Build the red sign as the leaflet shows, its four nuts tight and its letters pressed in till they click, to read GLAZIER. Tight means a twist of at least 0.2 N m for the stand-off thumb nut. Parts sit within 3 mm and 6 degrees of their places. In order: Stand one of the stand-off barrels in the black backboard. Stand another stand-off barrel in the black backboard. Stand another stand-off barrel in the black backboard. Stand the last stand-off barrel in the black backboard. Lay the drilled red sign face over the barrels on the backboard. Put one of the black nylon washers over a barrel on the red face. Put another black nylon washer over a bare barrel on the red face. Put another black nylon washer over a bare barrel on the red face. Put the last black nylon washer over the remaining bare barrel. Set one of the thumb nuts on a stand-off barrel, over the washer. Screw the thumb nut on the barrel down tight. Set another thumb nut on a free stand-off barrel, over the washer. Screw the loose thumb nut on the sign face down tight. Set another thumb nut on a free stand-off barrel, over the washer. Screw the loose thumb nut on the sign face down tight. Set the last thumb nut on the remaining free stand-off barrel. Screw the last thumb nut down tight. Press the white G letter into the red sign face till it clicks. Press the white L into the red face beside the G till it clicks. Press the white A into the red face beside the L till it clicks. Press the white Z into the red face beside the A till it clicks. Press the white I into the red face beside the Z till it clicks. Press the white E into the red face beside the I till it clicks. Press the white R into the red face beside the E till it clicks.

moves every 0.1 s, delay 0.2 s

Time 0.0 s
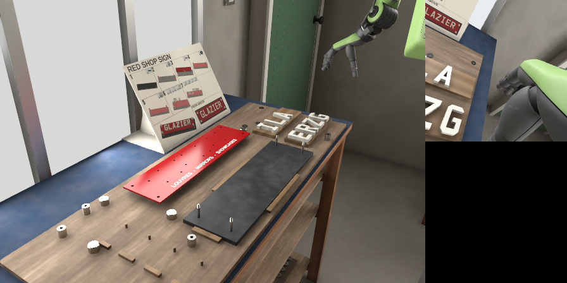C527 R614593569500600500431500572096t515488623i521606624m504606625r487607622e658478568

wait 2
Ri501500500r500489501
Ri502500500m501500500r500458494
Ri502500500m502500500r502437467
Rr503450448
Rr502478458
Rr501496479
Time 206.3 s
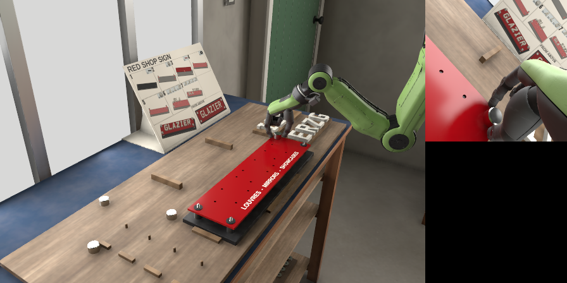C527 R554629516503600508406500533011t503528625i528563626m506544571r490541562e637618495

Rt509513499i494487497
Rt511513498i492487496
Rt512508499i494490497
Ri494491496
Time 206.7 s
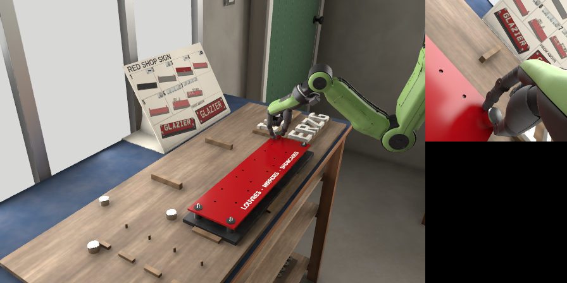C527 R554629516502600508406500533001t502535625i528556626m506544571r490541562e637618495

Rt513509498
Rt513510498i494491496
Rt514510497
Rt515511497i494490496
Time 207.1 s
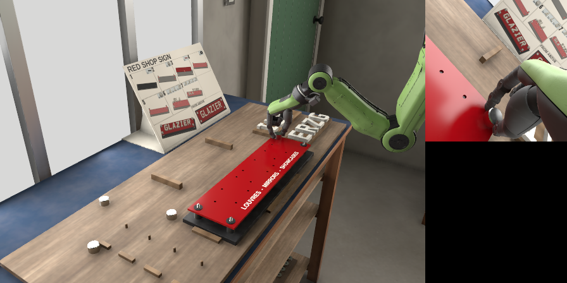C527 R553629515502600508406500533003t502533624i525557626m506544571r490541562e637618495

Rt514512496
Ri496490495
Ri497489496
Rt511511498i498492497
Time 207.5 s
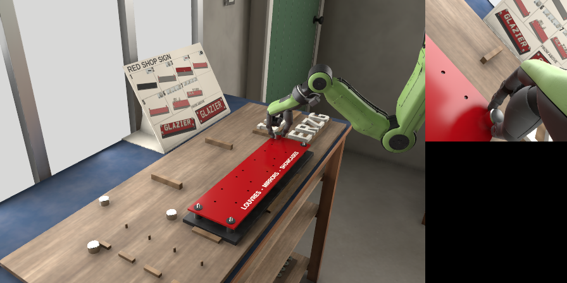C527 R553629515502600508405500533006t504530623i520559626m506544571r490541562e637618495

Rt510502500i498501499
Rt510495501i499507500
Rt510495501
Ri499504500
hold
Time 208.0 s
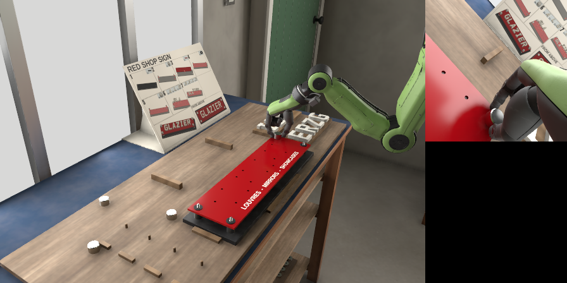C527 R553629515502600508405500533011t510528624i518563625m506544571r490541562e637618495

Rt501499500i499501500
Rt500501500
Rt501500500m500500502r500500501
Ri499501500r500499504
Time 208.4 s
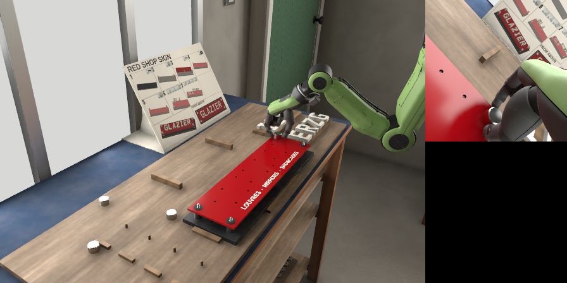C527 R554629516503600508406500533016t514525624i517567625m506544571r490541562e637618495

Rm500500502
R500500501499502500500i499501500m500500502
R501500502497506501500i499500500
R501500503495510502500
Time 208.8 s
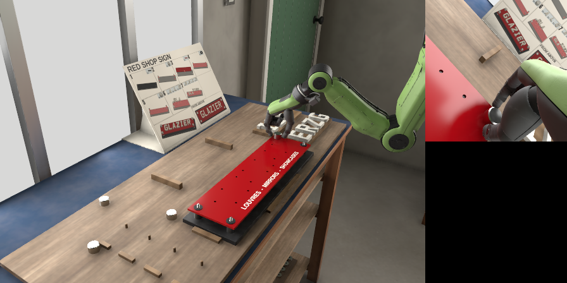C527 R554629516503600508406500533016t515525624i516568626m506544573r490540566e637618495

R501500502494511502500
R501500501493512503500
R501500501493512504500
R501500501494511504500
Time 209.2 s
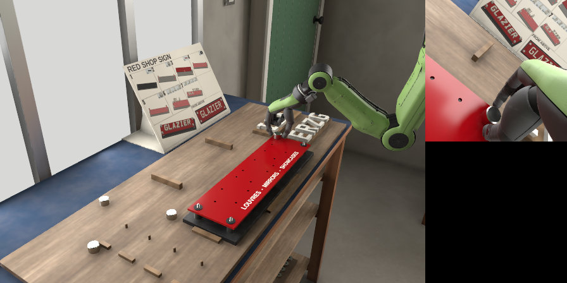C527 R554629516500600500412500547016t515525624i515568626m506544574r490540566e638618497

R501500502494511504500
R501500502495510504500
hold
R500500500499501501500
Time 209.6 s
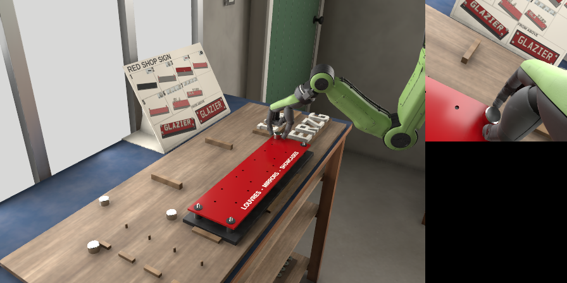C527 R554629517493599491421500562016t515525624i515568626m506544574r490540566e640618498

hold
hold
Rt500505500i500494500
hold
Rt500505500i500494500
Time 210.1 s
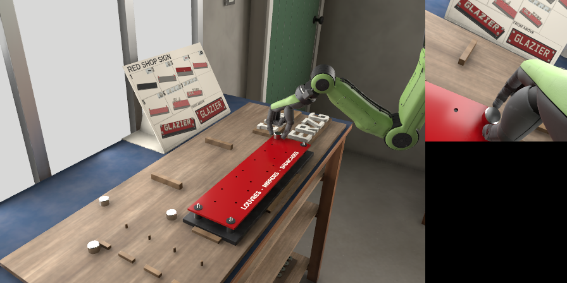C527 R554629517491599489423500564015t515526624i515567626m506544574r490540566e641618498

Rt500501500i500498500
Rt500505498i501494498r500500499
R500500500t501510497i502489496m500500497r500500497
Rt501514496i502486495
Ri502487496m500500497r500500497
R500499499500500500500m500500497r500500497
Rm500500497
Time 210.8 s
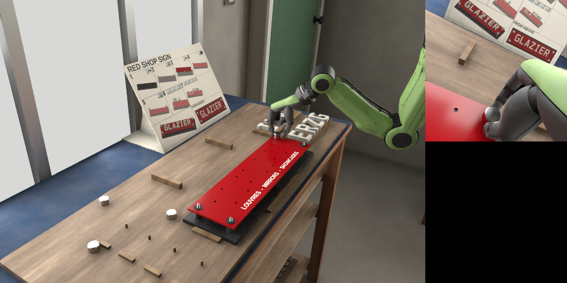C527 R554629517491599489423500564010t515529624i515563625m507544571r490540563e641618498

Rm500500497r500500497
hold
Rm500500497r500501497
hold
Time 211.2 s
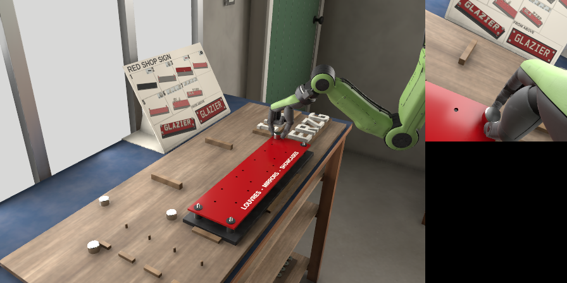C527 R554629517491599489423500564010t515529624i515563625m507544568r490540560e641618498

hold
Rt502512497m500500497r500501498
hold
hold
hold
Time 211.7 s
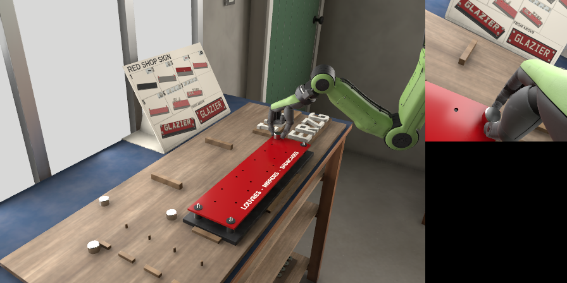C527 R554629517491599489423500564010t515529624i515563625m507544564r490542557e641618498

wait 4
Rt501509498i502491498m500500501r500500501
Rt500497500i500503500m500500502r500499502
Rt499495500i501505500m500500503
Rt494497500i505503500m500500503r500499502
R500500500t489501500i511499500r500500502
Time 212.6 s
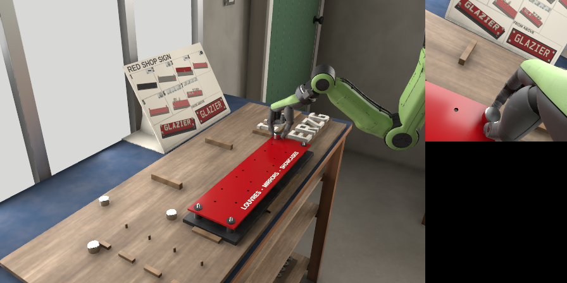C527 R554629516491599489423500564014t514526624i516565625m507544565r490541558e641618498

Rt486506500i513494500m500500502r500500502
Rt490508500i510492500r500500502
Rt498509500i503492499m500500502
Rt506511499i496489497r500500501
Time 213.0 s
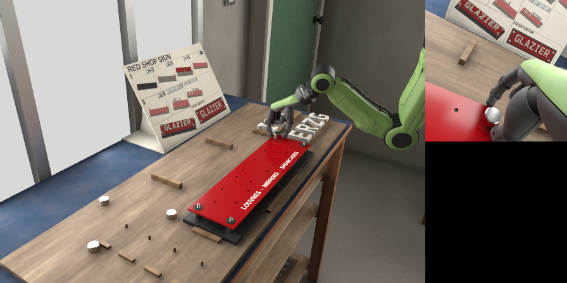C527 R554629516491599489423500564010t502528624i528563626m507544567r490541560e641618498

Rt510513498i492487495r500500501
Rt511508500i493489497
Rt511507499
Rt512507499i495490496m500500501
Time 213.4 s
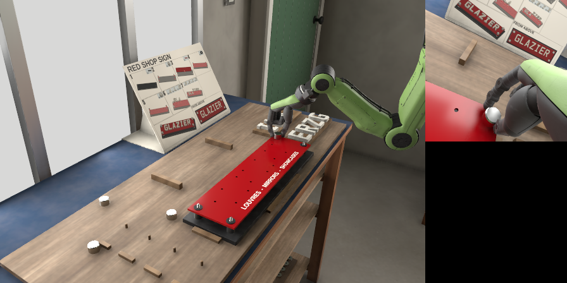C527 R554629516491599489423500564000t502536624i528557625m507544569r490541561e641618498

Rt512508498i494490495
Rt513508498r500500501
Rt514509497i493489495
Rt515509497
Ri495489496
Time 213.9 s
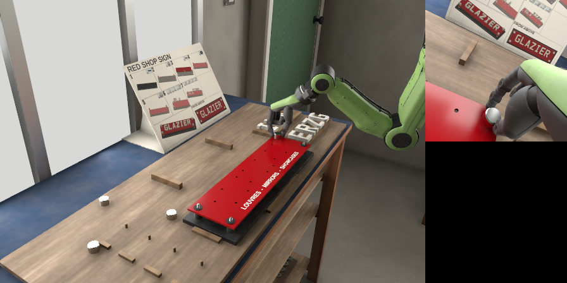C527 R554629517491599489423500563003t503534624i524559625m507544570r490541562e641618498

hold
Rt510495501i497503500
Rt510492501i498506500
Rt509491501i499506500
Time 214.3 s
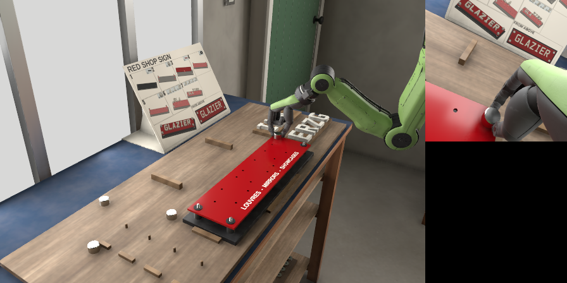C527 R554629517491599489423500563004t504533623i517560625m507544570r490541562e641618498

Rt502496501i503504500
Rt492500500i509500500
Rt487505500i513496500
Rt487507500i512493500
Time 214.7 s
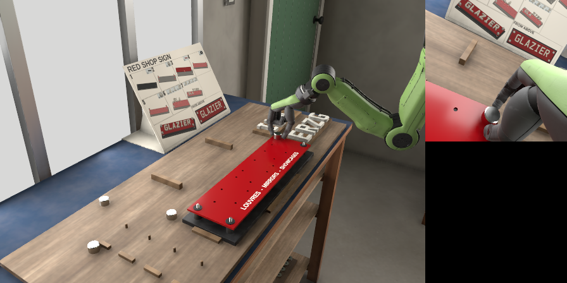C527 R554629516491599489423500563016t513525624i516567625m507544570r490541562e641618498

Rt494508500i506492500
Rt503510499i499490498
Rt510513498i494487496
Rt510513498i492486495
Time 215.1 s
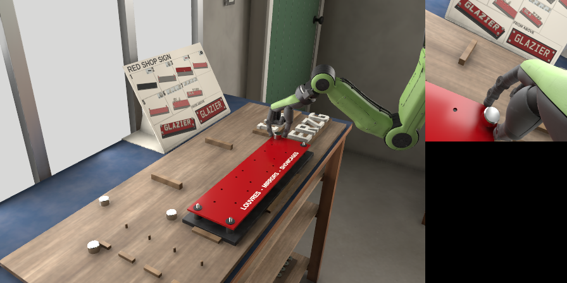C527 R554629516491599489423500564005t499532624i530559625m507544570r490541562e641618498

Rt511507500i494490497
Rt511506499i494490496
Ri494490496
Rt512507498i494489495
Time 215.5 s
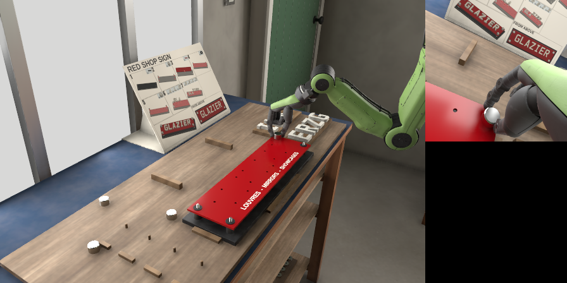C527 R554629516491599489423500564000t503536624i528558626m507544570r490541562e641618498

Rt512508497i494489495
Rt513509497i495489495
Ri495489495
Rt513509498i496489496
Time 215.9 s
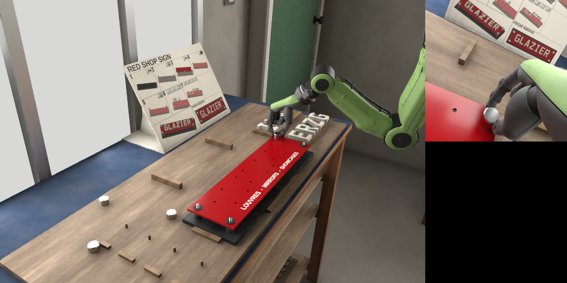C527 R554629517491599489423500564002t504535623i524559625m507544570r490541562e641618498

hold
Rt510504499i499493497
Rt508495501i499502500
Rt508490501i500507500
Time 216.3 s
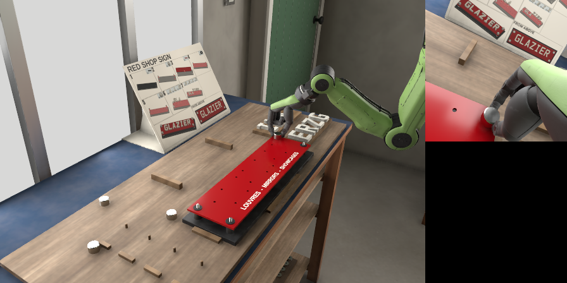C527 R554629517491599489423500563003t505534623i518561625m507544570r490541562e641618498

hold
Rt505495501i499504500
Rt502498500
Rt502499500i498500500
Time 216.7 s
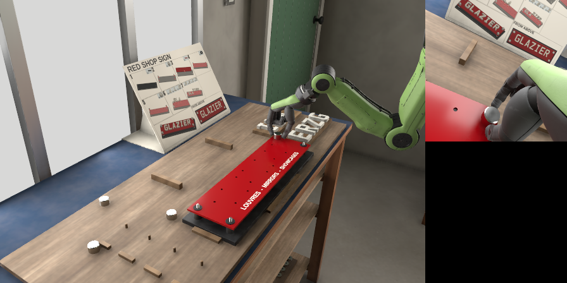C527 R554629516491599489423500563015t512525624i518567625m507544570r490541562e641618498

Rt499500500i501500500
Rt501501500i500501500m500500503r500500502
Ri499501500m499499505r500499504
hold
R500500499501497499500
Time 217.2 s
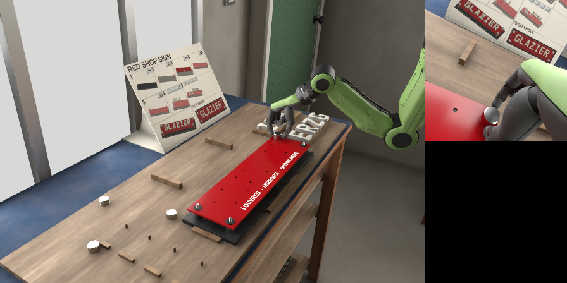C527 R554629516491599489423500564017t513525624i517568625m507544571r490541563e641618498

R500500498504492497500
R499500497506489495500
R498500497507488495500
R498500498507487496500
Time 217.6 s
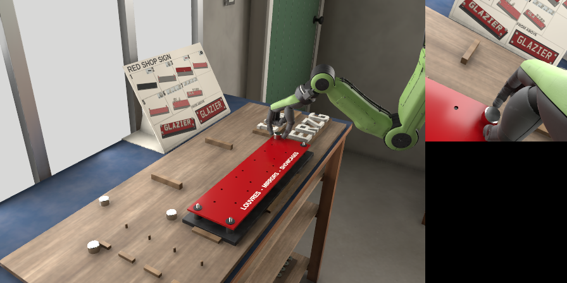C527 R554629516495600493418500557016t514525624i515569625m506543574r490540566e639618497

R499500498507488497500
R500499499505491498500
hold
R500500500501499499500
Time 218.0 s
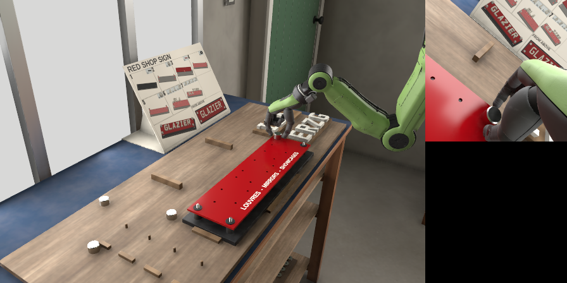C527 R554629516501600503409500542016t514525624i515569625m506543574r490540566e638618496

hold
R500500499500500500500
R500500499t501503500i500496500
hold
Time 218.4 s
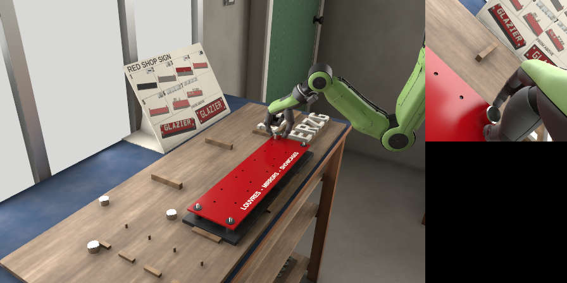C527 R554629516502600504408500539016t514525624i515569625m506543574r490540566e637618496

hold
Rt500503500i500496500
Ri500496500
Rt500500501i499500500
Rt500502500i500496499m500500499r500500499
